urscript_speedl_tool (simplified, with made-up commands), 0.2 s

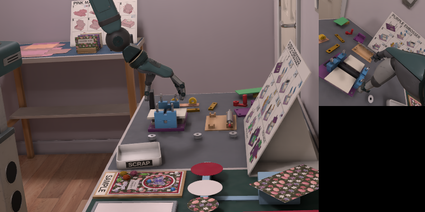R -22 475 1617, 5 99 15, 99 -3 -12, 95, tips 15 -7 124, 24 103 125, 6 103 125. Base. Camera 591, -2 30 95, 100 8 0

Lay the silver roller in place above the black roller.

speedl(in_tool([0.004, 0.001, -0.025, 0.00, 0.00, 0.00]), a=5)
rq_move(66)
set_thumb([0.000, 0.029, 0.001])
set_index([0.000, -0.036, 0.002])
set_middle([0.000, -0.036, 0.000])
set_base([0.000, 0.000, 0.00])
